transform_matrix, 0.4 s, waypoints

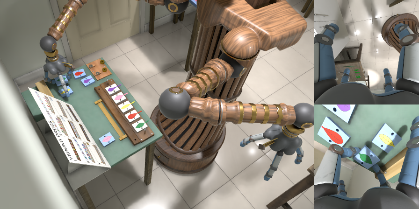R 751 -373 37, 0 0 -100, 100 -3 0, 64, tips 0 -42 179, 141 0 162, 0 42 179, -141 0 161. L 148 625 346, 0 0 -100, 68 -74 0, 195, tips 0 110 179, 110 0 179, 0 -110 179, -110 0 179. Camera 831 803 1383, -31 -47 -83, -88 48 6
right matrix: 0.025 1.000 -0.003 0.751 1.000 -0.025 0.002 -0.373 0.002 -0.003 -1.000 0.037; gripper: 0.064; thumb: 0.000 -0.042 0.179; index: 0.141 0.000 0.162; middle: 0.000 0.042 0.179; ring: -0.141 0.000 0.161
left matrix: 0.735 0.678 -0.001 0.148 0.678 -0.735 0.001 0.625 0.000 -0.001 -1.000 0.346; gripper: 0.195; thumb: 0.000 0.110 0.179; index: 0.110 0.000 0.179; middle: 0.000 -0.110 0.179; ring: -0.110 0.000 0.179

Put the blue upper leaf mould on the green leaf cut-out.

right matrix: 0.026 1.000 -0.004 0.751 1.000 -0.026 0.002 -0.372 0.002 -0.004 -1.000 0.046; gripper: 0.050; thumb: 0.000 -0.039 0.178; index: 0.137 0.000 0.165; middle: 0.000 0.038 0.178; ring: -0.137 0.000 0.165
left matrix: 0.735 0.678 0.000 0.148 0.678 -0.735 0.000 0.625 0.000 0.000 -1.000 0.346
